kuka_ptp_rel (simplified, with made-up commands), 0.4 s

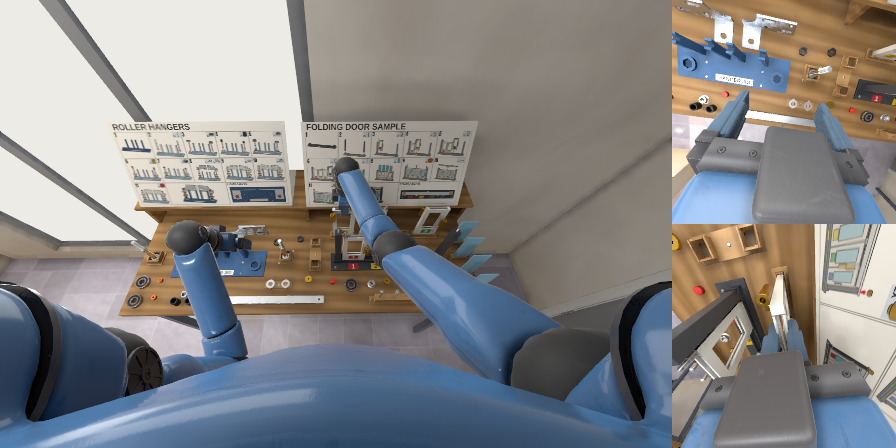R joints -18 42 47 0 -88 -72, 635 -33 193, 0 0 -100, 100 1 0, 14. L joints 21 -4 130 8 -104 -17, 437 320 294, 39 0 -92, 0 -100 0, 94. Torso joints 845. Base. Head 0 58. Camera 99 0 956, 53 0 -85, 0 -100 0

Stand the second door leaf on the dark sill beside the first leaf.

R: PTP_REL {A1 -0.03, A2 -0.65, A3 3.49, A4 -0.01, A5 -2.80, A6 0.04}
R: GRIP(0.0)
L: PTP_REL {A1 0.05, A2 -0.08, A3 0.12, A4 0.03, A5 -0.01, A6 -0.03}
